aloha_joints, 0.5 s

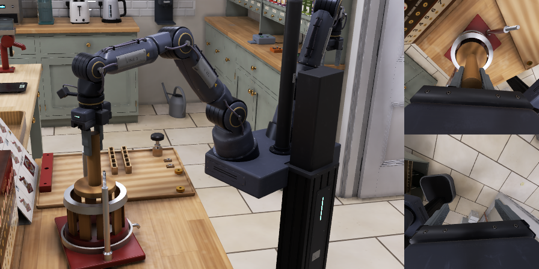R joints 51 -5 -13 90 -10 76 -63, 182 -566 1167, 0 0 -100, 0 -100 0, 110. L joints 84 21 -15 54 8 86 -77, 41 732 1152, 0 0 -100, 33 -94 0, 35. Torso joints 589. Base. Camera -1118 1427 1704, 68 -64 -36, -68 -73 3
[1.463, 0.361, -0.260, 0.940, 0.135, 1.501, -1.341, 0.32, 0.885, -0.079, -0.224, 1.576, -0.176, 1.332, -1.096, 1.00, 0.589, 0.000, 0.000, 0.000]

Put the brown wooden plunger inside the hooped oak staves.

[1.452, 0.398, -0.257, 1.095, 0.141, 1.311, -1.350, 0.00, 0.885, -0.079, -0.224, 1.576, -0.175, 1.332, -1.096, 1.00, 0.589, 0.000, 0.000, 0.000]
